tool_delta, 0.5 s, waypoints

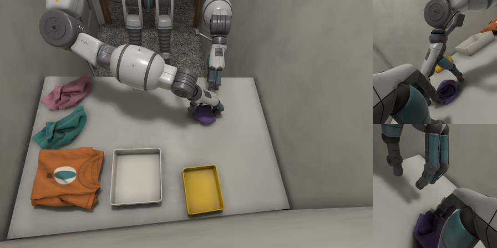R 182 796 437, 1 99 -11, 99 1 14, 97, tips 21 -1 153, 30 117 155, 6 117 155. L 213 748 567, 2 93 -37, -4 37 93, 42, tips 21 -27 153, 30 -89 155, 6 -89 155. Base. Camera 822, 12 90 42, 99 -13 0

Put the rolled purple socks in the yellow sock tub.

R500500502500500500487t501508500i500493500m500492500 L500500500500500500501t500500500 B500500500
